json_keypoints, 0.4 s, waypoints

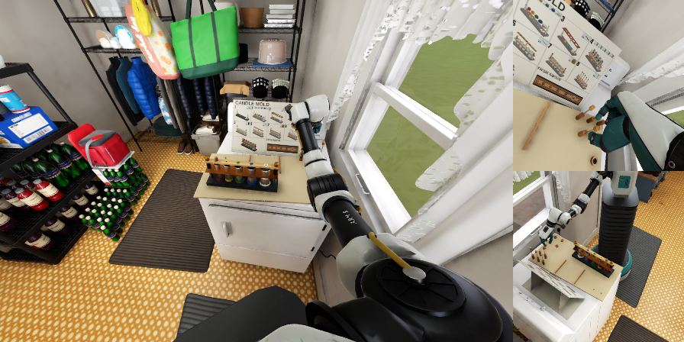R 590 -552 1113, -1 0 -100, 71 -70 0, 14, tips 15 26 125, 15 67 126, 6 43 74, -10 40 66, -21 39 60. Base. Head -26 43. Camera 67 -42 1558, 66 -32 -69, -44 -90 0
{"arm": {"points": [591.0, -552.6, 1233.1, 578.2, -540.5, 1113.2, 602.5, -564.3, 1113.0], "thumb": [14.8, 26.3, 124.6], "index": [15.0, 67.2, 125.7], "middle": [6.5, 43.4, 73.8], "ring": [-9.9, 40.3, 65.7], "little": [-21.5, 39.1, 59.7]}, "base": [0.0, 0.0, 0.000], "head": [-0.451, 0.752]}

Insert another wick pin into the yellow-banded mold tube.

{"arm": {"points": [581.1, -595.3, 1208.4, 569.6, -582.3, 1088.4, 591.7, -608.7, 1088.4], "thumb": [14.9, 26.4, 124.6], "index": [14.7, 67.0, 125.6], "middle": [6.5, 43.7, 73.3], "ring": [-9.9, 40.2, 65.6], "little": [-21.1, 39.2, 59.3]}, "base": [0.0, -0.1, 0.000]}
